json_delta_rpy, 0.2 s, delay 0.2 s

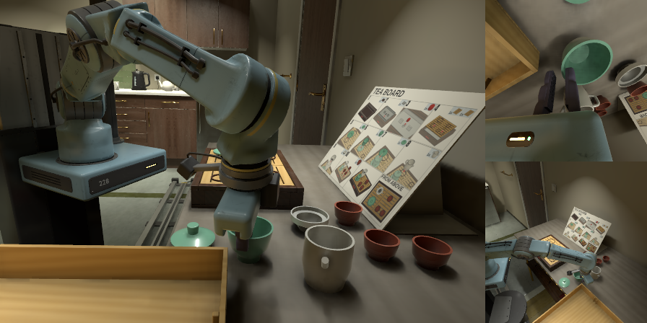R 699 -211 884, -5 18 -98, -24 95 19, 16. Base. Camera 855 -548 1098, -42 86 -28, 89 45 3

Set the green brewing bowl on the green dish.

{"arm": {"position": {"x": 0.1, "y": 0.2, "z": -1.5}}}
